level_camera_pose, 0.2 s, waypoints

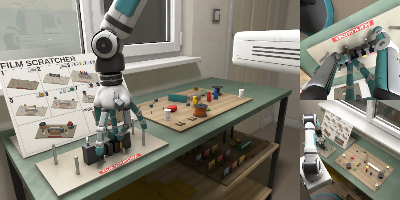R -102 283 587, 2 100 -1, -81 2 59, 8, tips 0 -11 146, 89 -29 145, 7 10 146, -7 10 146, -90 -29 145. Base. Camera 1103, -1 29 96, 100 2 0
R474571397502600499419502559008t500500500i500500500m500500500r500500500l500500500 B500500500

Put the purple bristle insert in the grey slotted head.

R474570397502600499419502559013t500498501m502502500r499502500
